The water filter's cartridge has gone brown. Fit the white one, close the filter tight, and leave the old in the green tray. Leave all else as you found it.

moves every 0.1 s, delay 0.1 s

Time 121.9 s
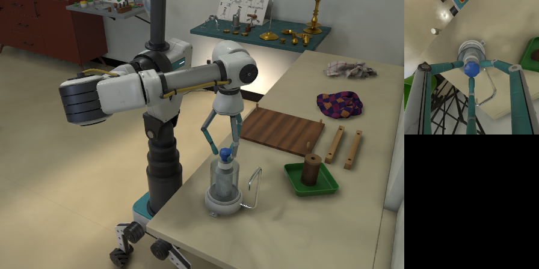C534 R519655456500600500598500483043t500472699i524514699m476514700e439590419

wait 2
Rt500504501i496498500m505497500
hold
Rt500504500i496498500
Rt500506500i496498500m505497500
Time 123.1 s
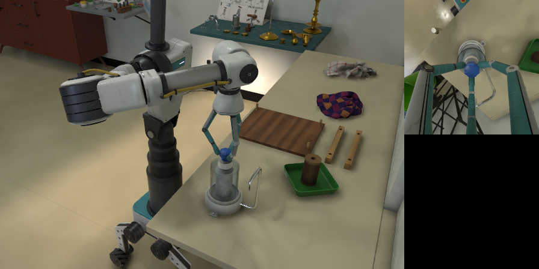C534 R519655456500600500598500482030t500479699i519511699m481511699e439590419

R500498502499555500500e497495502
R500499502499566500500
R500499501500570500500
R500498501500571500500e495493503
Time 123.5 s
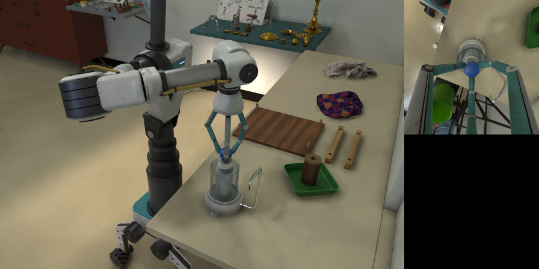C534 R519655457500600500571500430031t500479699i520511699m482511699e439587420

R500499501500571500500
R500499501500571500500i484494495e494495502
R500498501500571499500
R500498501499571500500t500512497i483493495m515491495
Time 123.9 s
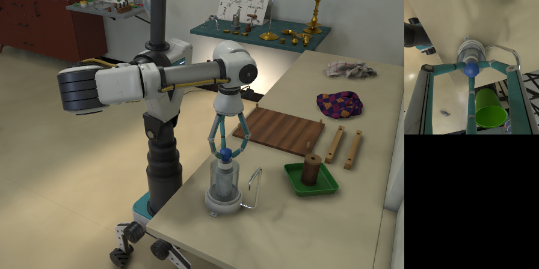C534 R519655457500600500497500400031t500478699i519511699m482511699e438584421

R500499501499571500500t500513496i483493494m516490494e495491504
R500499501500571500500t500515495i481491493m518489493
R499499501500571500500t500516495i479490492m521488492e495494503
R499498501500571500500
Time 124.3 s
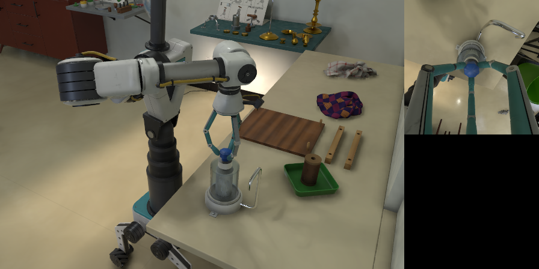C534 R519656457500600500432500427030t500479699i519511699m481510699e437581423

R499498501499571500500
R499498501499571500500e496490506
R499498501499571500500
R499498501500571500500
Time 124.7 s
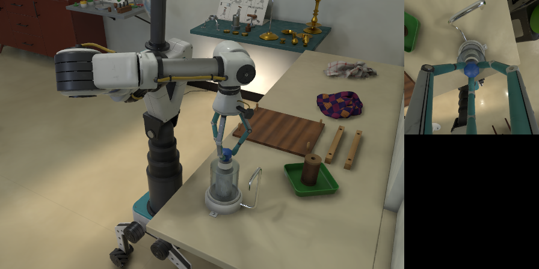C534 R519656457500600500400500500030t500479699i518511699m481510699e436577425

R499498501500571500500e496488507
R499498502500571500500
R499499501500571500500e497487508
R499499502499572500500
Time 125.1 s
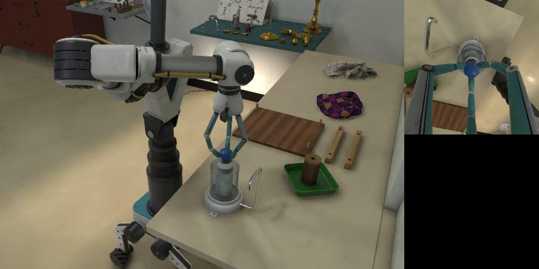C534 R519656456500600500440500580030t500479699i518511699m481510699e435571428

R499498502499572500500e498485511
R500498501499571500500
R500499501500571500500
R500498501500571500500e499482514
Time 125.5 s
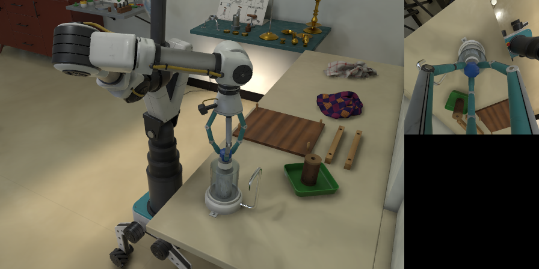C534 R519656457500600500509500600030t500479699i518511699m481510699e435566432

R499498501500559500500
R500498501500537500500
hold
hold
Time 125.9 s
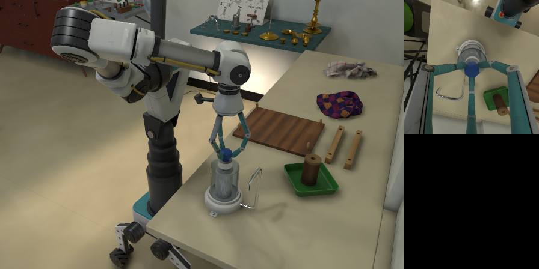C534 R519656456500600500572500569030t500479699i519511699m481511699e435560437

hold
Rt500512497i482491494m518490494
Rt500507498i489494496m512494496
Rt500502499i496498499m504498499
R499499502500498500500t500499500i500501500m499500500
R499499502500494500500t500499500i500501500m499500500
R499499502500486500500t500499500i501501500m499501500
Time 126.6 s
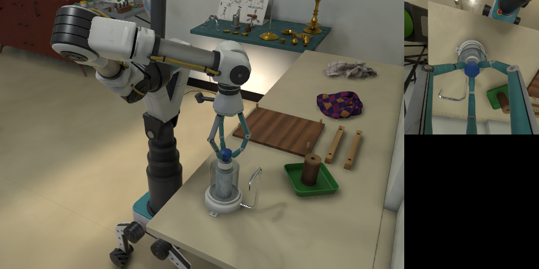C534 R519656456500600500573500569033t500478699i520512699m480512700e435560436

R500499502500469500500t500498500i502501500m499501500
R500499502500451500500t500497500i503501500m497502500e499518486
R500499502500438500500t500497500
R500499501500432500500e499524482
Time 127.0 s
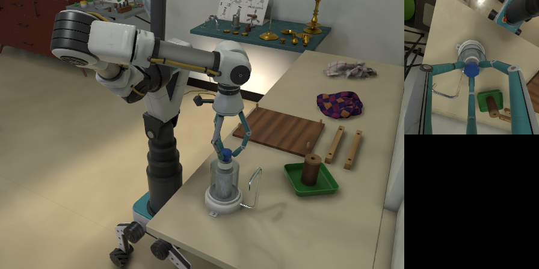C534 R519656457500600500550500587038t500476699i522513699m478513700e435563435

R500499501499431500500t500498500i501500500
R500498501499430500500i501500500
R500498502500430500500t500499501e500520487
R499499502500430500500t500499501
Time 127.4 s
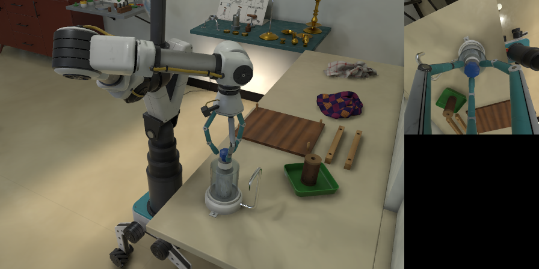C534 R519656456500600500463500593042t500473699i524514699m476514700e435570429

R500499502500431500500
R499499501500431500500e499519489
R500498502500431500500
R500499502500430500500
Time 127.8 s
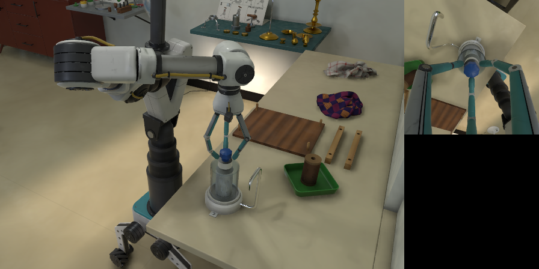C534 R519655456500600500407500538043t500472700i524514699m476514700e436576426

R500499502500430500500e500515492
R500499502500430500500
R499499501500431500500e500517492
R500499501500431500500
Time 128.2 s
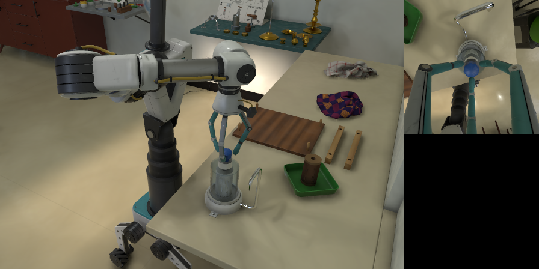C534 R519656457500600500405500468043t500472700i524514699m476514700e437579424

R500499501500431500500
R500499502500430500500e500515493
R500499502500430500500
R499499502500430500500
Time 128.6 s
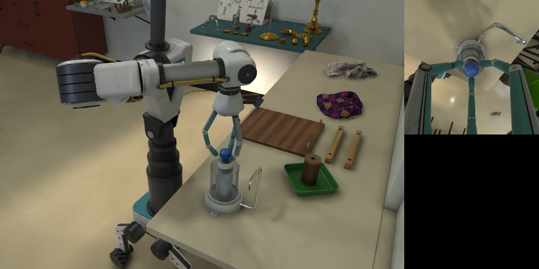C534 R519656457500600500467500406043t500472700i524514699m476514700e438584421

R500499501500430500500e498513494
R500498502500431500500
R500499501500431500500
R500499501500431500500e500511496
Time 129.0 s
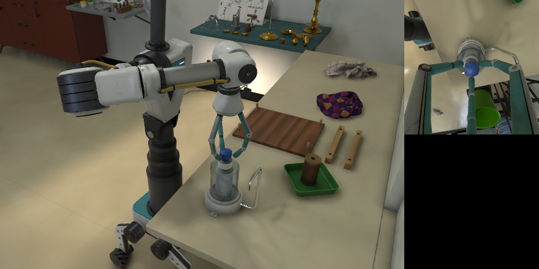C534 R519656456500600500545500411043t500472700i524514699m476514700e438587420

R500499502500430500500
R499499502500434500500e502513496
R500499501500453500500
R500499501500474500500
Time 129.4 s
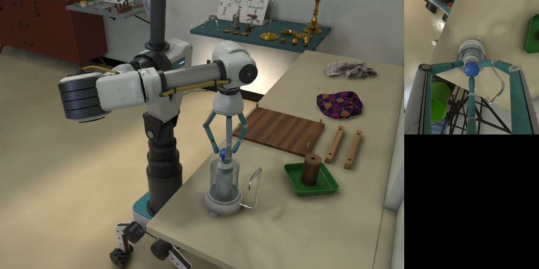C534 R519656457500600500595500469043t500472700i524514699m476514700e439590419

hold
hold
hold
hold
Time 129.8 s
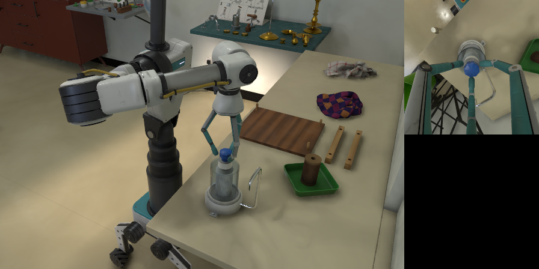C534 R519656456500600500599500483043t500472700i524514699m476514700e439590419

Rt500506500i496498500m505497500
hold
Rt500506500i496498500
Rt500501500i496497500m505497500
Ri500499500
Rt500505499i496497499m504497499
R499499502t500512496i488493496m512493495
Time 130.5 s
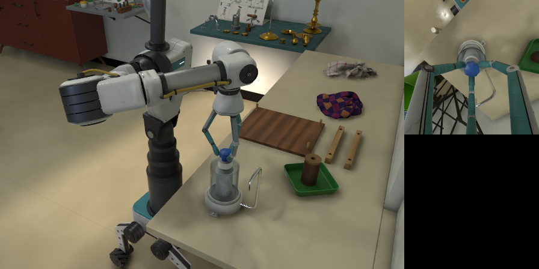C534 R519656456500600500599500483032t500477700i520512700m481511700e439590419

Rt500515495i484491494m515492494
R500499502500513500500t500513496i485491495
R500498502500535500500m514491495
R500498502500555500500e497496502
R500498502500566500500
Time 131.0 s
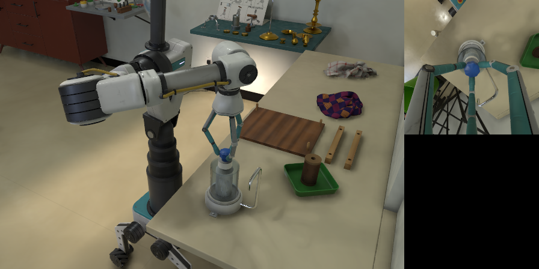C534 R519656456500600500592500462030t500479699i520512699m482511699e439589419

R500499502500569500500
R500498502500571500500e496494503
R500498502499571500500
R500498501500571500500i484491495m515490495
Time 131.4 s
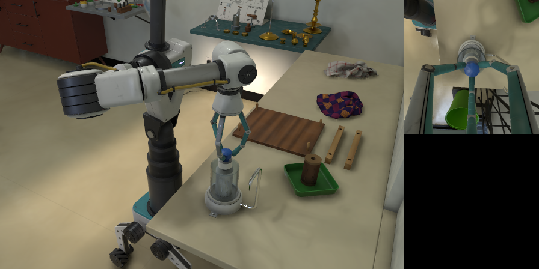C534 R519656457500600500537500407030t500479699i520511699m482511699e438586421

R500498501500571500500e495494503
R500499501500571500500t500515496i482490494m517489494
R500499501500571500500
R500498501499571500500t500516495i481489493m518489493e496492504
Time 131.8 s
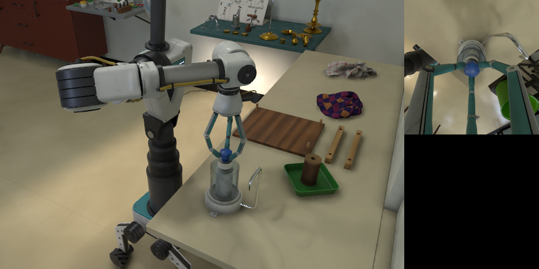C534 R519656457500600500457500410030t500478699i519511699m482510699e437583422

R500498501499571500500t500517494i480488492m521488491
R500499501500571500500m520488492
R500498501500571500500t500517495e495490505
R499498500500571500500
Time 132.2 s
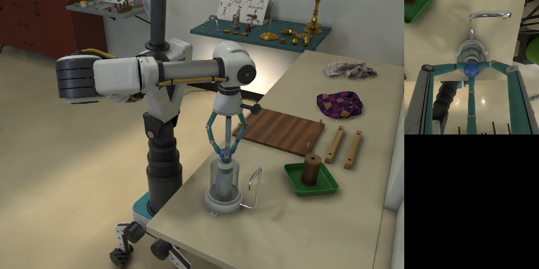C534 R519656457500600500405500470030t500479699i519512699m482510699e436579424

R500498500499571500500e496490505
R499498501499572500500
R499498501499572500500
R499498501500571500500e496488508
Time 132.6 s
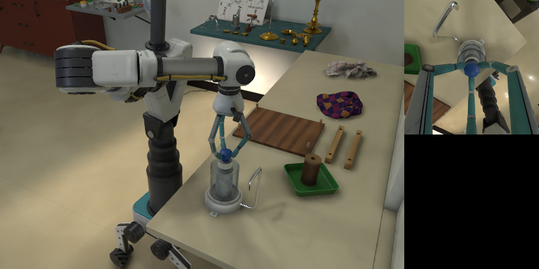C534 R519656457500600500413500550030t500479699i518512699m482510699e436574427

R499498501500571500500
R499498501500571500500e497488508
R499498501500571500500
R499498501500571500500i481486492m521488491
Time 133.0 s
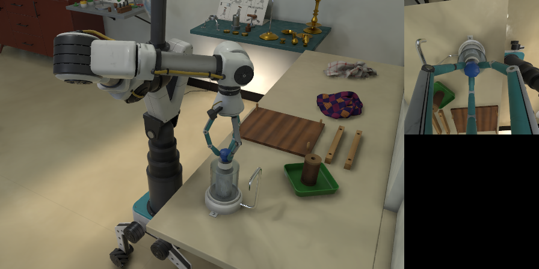C534 R519656457500600500478500598030t500479699i519512699m482510699e435569430

R499498501500571500500e498482513
R499498502500571501500
R499498502500559500500e499485512
R499498502499537500500
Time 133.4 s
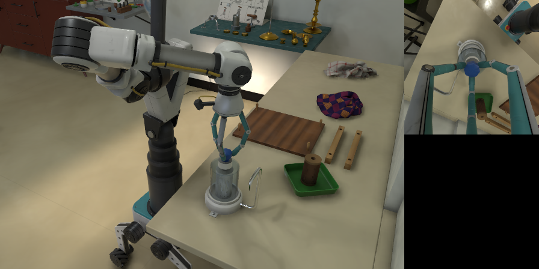C534 R519656456500600500556500583030t500479699i519511699m482511699e435562435

hold
hold
hold
hold
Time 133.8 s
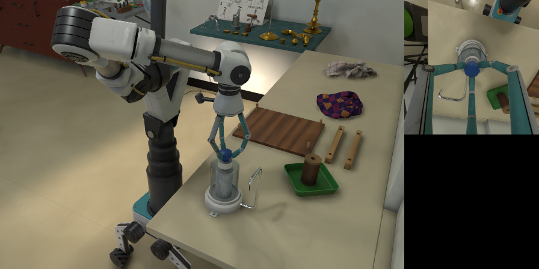C534 R519656456500600500573500568030t500479699i519511699m483511699e435560436

Rt500512497i484490495m515490495
R499498502500498500500t500504499i495497498m505496498
R499498502500494500500t500499500i501500500m499500500
R499498502500487500500t500499500i501500500m499501500
R499499502500469500500t500498500i502500500m499501500
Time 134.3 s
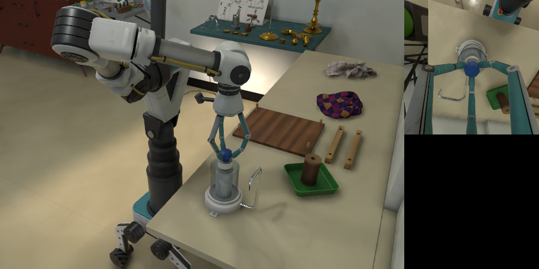C534 R519656456500600500571500571033t500478699i520513699m480511699e435561436

R500499502500450500500t500498500i502501500m499501500e499520485
R500499501500437500500t500496500i504502500m498502500
R500499501500432500500i502501500m498502499
R500499501500431500500m497502500e500522485
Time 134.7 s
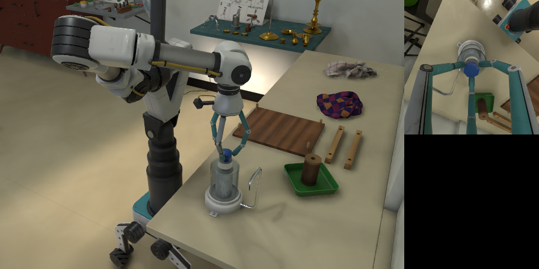C534 R519656457500600500532500595038t500475699i523513699m479513700e435565433

R500499502500431500500t500499500m498501500
R500499501500431500500e501521487
R499499501499431500500t500499500i501500500
R499499502499430500500e500519489
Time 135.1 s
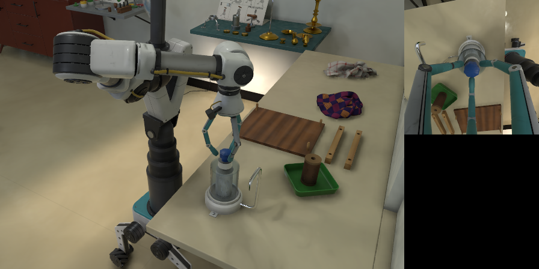C534 R519656456500600500446500584042t500472699i524514699m476514699e436573427

R499498502499430500500
R500498502500430500500
R500499501500431500500e500517491
R500499501500430500500
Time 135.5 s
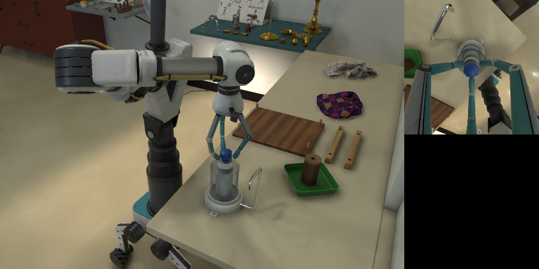C534 R519656456500600500402500518043t500472699i525514699m476514699e436577425

R500499501500430500500
R500499502500430500500e500516492
R500499502500431500500
R500499502500431500500
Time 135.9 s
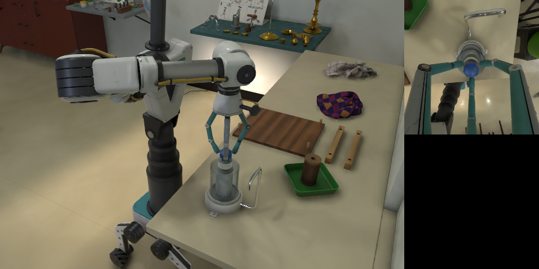C534 R519656456500600500419500441043t500472699i525514699m476514699e437582423

R500499501500431500500e500514494
R499498502500430500500
R499499501500430500500
R500499501500430500500e501513495
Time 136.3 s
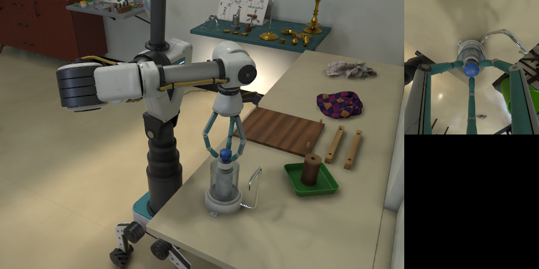C534 R519656456500600500487500401043t500472699i525514699m476514699e438585421

R500499502500431500500
R500499502500431500500
R500499502500431500500e500513495
R500499502500430500500
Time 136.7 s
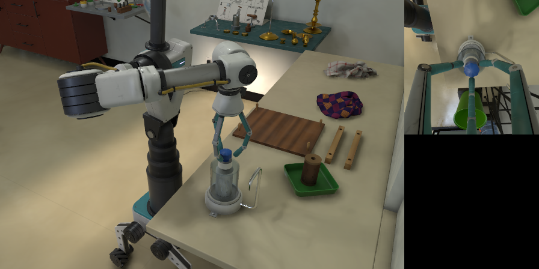C534 R519656456500600500562500422043t500472699i525514699m476514699e438588420

R500499501500434500500
R500499501500453500500
R500498502499474500500
hold
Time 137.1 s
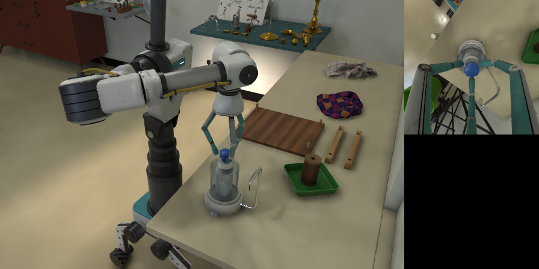C534 R519656456500600500598500479043t500472699i525514699m476514699e439590419

hold
R499499501500500500500
R499499501
Rt500505500i496498500m504497500
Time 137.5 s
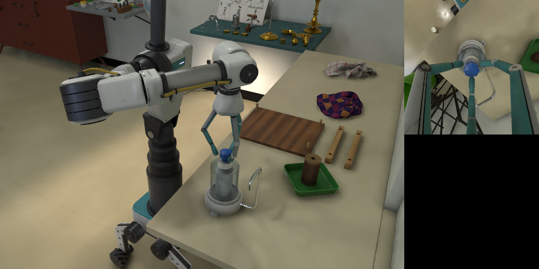C534 R519656456500600500599500483043t500472699i525514699m476514699e439590419

hold
Ri496498500
Rt500505500i496498500m504498500
Ri496498500m504498500
Rt500501500i499500500m501499500
